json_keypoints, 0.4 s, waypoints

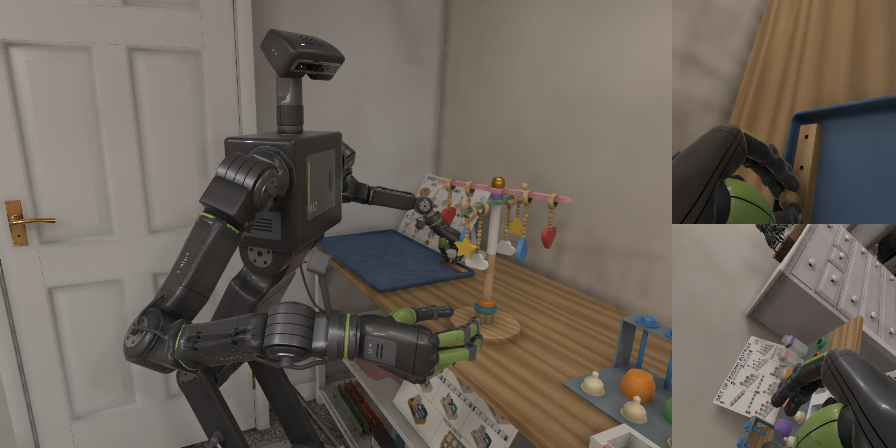R 460 -371 1101, 57 82 0, 82 -57 -8, 30, tips 15 24 125, 24 69 126, 6 69 125, -10 40 66, -22 39 59. L 329 625 834, 2 20 -98, -100 8 -1, 9, tips 16 -37 123, 23 -60 124, 6 -62 124, -10 -40 63, -21 -39 57. Base. Camera 510 -932 1383, -36 89 -27, 93 37 0
{"right": {"points": [391.4, -469.5, 1100.6, 439.7, -356.8, 1102.8, 480.5, -385.3, 1098.9], "thumb": [15.1, 24.5, 124.5], "index": [23.7, 69.4, 125.6], "middle": [6.3, 69.4, 125.3], "ring": [-9.8, 40.1, 66.0], "little": [-21.7, 38.9, 59.5]}, "left": {"points": [326.2, 600.5, 951.4, 314.3, 625.8, 833.8, 343.2, 623.5, 833.9], "thumb": [16.1, -36.8, 122.5], "index": [23.4, -59.6, 124.4], "middle": [6.2, -62.0, 124.5], "ring": [-9.5, -40.2, 63.5], "little": [-21.0, -39.1, 57.2]}, "base": [0.0, 0.0, 0.000]}

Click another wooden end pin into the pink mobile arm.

{"right": {"points": [391.7, -469.4, 1100.2, 439.8, -356.7, 1102.5, 481.0, -385.5, 1098.9], "thumb": [15.3, 24.6, 124.5], "index": [23.6, 70.2, 125.5], "middle": [6.3, 68.9, 125.2], "ring": [-9.8, 40.3, 65.3], "little": [-21.5, 38.9, 59.6]}, "left": {"points": [327.1, 602.2, 982.3, 319.8, 626.2, 864.6, 339.7, 624.7, 864.7], "thumb": [17.1, -54.0, 116.6], "index": [21.5, -50.4, 121.4], "middle": [5.3, -51.2, 120.0], "ring": [-9.4, -40.1, 58.9], "little": [-20.0, -40.1, 54.2]}, "base": [-0.2, -0.6, 0.000]}
